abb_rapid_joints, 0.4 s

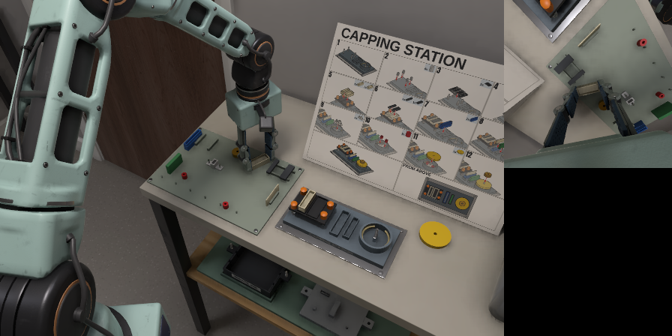R joints 13 48 -22 93 24 43 105, 506 -256 27, 1 0 -100, -48 88 -1, 47. Torso joints 334. Base. Camera -205 -255 775, 67 1 -74, -5 -100 -6
MoveAbsJ [12.7,48.4,-22.0,92.8,24.1,43.2,105.5], vmax, fine, tool0;
g_MoveTo 47.0;
Set_torso [334.0];
Set_base [0.0,0.0,0.0];

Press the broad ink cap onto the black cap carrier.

MoveAbsJ [13.2,42.7,-23.2,94.7,21.6,46.5,101.9], vmax, fine, tool0;
g_MoveTo 37.4;
Set_base [0.1,0.0,0.0];
